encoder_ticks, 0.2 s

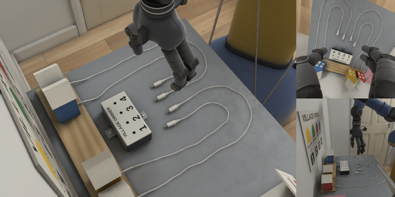R joints 124 32 -120 113 -69 25 93, 690 -145 189, -5 1 -100, 27 96 0, 102, tips 0 -67 177, 15 58 178, -15 58 178. Torso joints 605. Camera 1107 56 813, -45 -25 -86, -47 88 -1
3462,2411,678,3337,1266,2328,3108,102,0,-67,177,15,58,178,-15,58,178,605

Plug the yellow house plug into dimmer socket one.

3412,2391,680,3318,1291,2295,3172,85,0,-58,177,15,46,177,-15,46,177,605
